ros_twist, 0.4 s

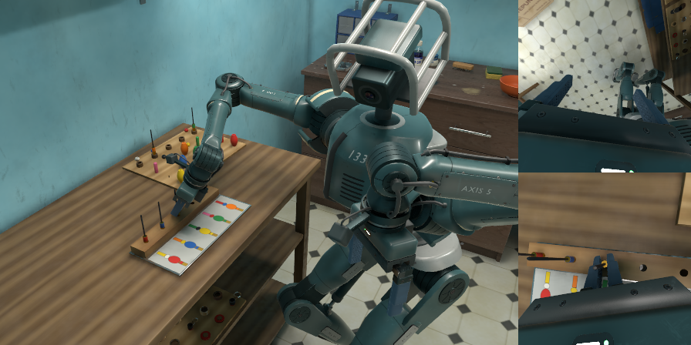R 498 -241 49, 43 -26 -86, -53 -85 0, 11. L 270 379 281, 0 0 -100, 0 -100 0, 110. Base. Camera 611 828 822, -27 -80 -53, -94 33 -2

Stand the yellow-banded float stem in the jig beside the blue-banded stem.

right_twist: {linear: {x: 0.000, y: 0.000, z: 0.000}, angular: {x: 0.02, y: 0.01, z: 0.00}}
right_gripper: {position: 0.026}
left_twist: {linear: {x: 0.000, y: 0.000, z: 0.000}, angular: {x: 0.00, y: 0.00, z: 0.00}}
left_gripper: {position: 0.110}
cmd_vel: {linear: {x: 0.000, y: 0.000}, angular: {z: 0.000}}
